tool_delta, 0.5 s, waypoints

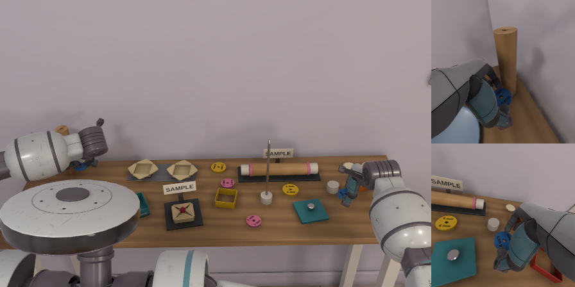R 400 959 1003, -24 96 12, 38 -2 93, 27, tips 24 25 134, 25 91 136, 9 55 83. L -534 960 1194, 0 90 43, 100 1 -2, 27, tips 24 -25 134, 25 -90 135, 9 -55 84. Camera 1015, -2 59 81, 100 3 0

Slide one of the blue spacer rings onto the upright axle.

R535511478501500495485t502519493i503481492m500501498 L496569468492500517485t501483495i503517493m500500499
